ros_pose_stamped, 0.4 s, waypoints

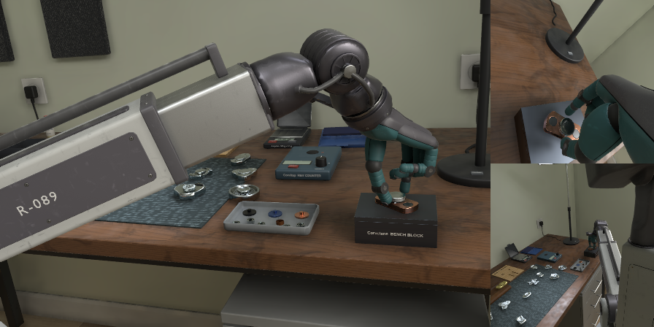R 506 -469 65, 0 1 -100, 81 -58 0, 14, tips 8 25 122, 22 69 123, 7 37 87, -9 32 79, -18 32 70. Base. Camera -171 -635 348, 81 50 -31, 49 -86 -10
pose: {position: {x: 0.5060, y: -0.4693, z: 0.0654}, orientation: {x: -0.889, y: -0.458, z: -0.003, w: 0.004}}
gripper: {position: 0.0137}
thumb: {thumb_x: 0.0083, thumb_y: 0.0247, thumb_z: 0.1218}
index: {index_x: 0.0221, index_y: 0.0693, index_z: 0.1226}
middle: {middle_x: 0.0066, middle_y: 0.0373, middle_z: 0.0865}
ring: {ring_x: -0.0092, ring_y: 0.0320, ring_z: 0.0793}
little: {little_x: -0.0181, little_y: 0.0324, little_z: 0.0696}
base: {forward: 0.0000, left: 0.0000, turn_left: 0.000}

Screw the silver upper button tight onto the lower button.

pose: {position: {x: 0.5060, y: -0.4693, z: 0.0655}, orientation: {x: -0.889, y: -0.458, z: -0.003, w: 0.004}}
gripper: {position: 0.0000}
thumb: {thumb_x: 0.0052, thumb_y: 0.0408, thumb_z: 0.1214}
index: {index_x: 0.0273, index_y: 0.0534, index_z: 0.1212}
middle: {middle_x: 0.0066, middle_y: 0.0372, middle_z: 0.0865}
little: {little_x: -0.0180, little_y: 0.0325, little_z: 0.0698}
base: {forward: 0.0002, left: 0.0000, turn_left: 0.000}
